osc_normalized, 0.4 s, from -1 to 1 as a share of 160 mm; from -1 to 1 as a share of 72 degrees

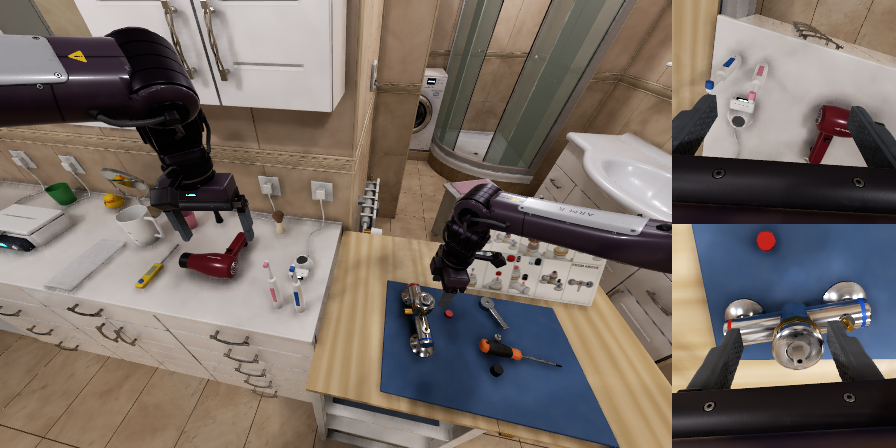R 519 -280 159, 0 0 -100, -99 13 0, 70. L 485 226 401, 0 0 -100, 0 100 0, 110. Base. Camera 140 1 731, 75 0 -66, 0 -100 0

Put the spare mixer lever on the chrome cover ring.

[0.110, -0.561, -0.204, 0.003, -0.003, 0.558, -0.28, 0.001, -0.007, 0.001, 0.000, 0.000, 0.000, -1.00, 0.000, 0.000, 0.000]
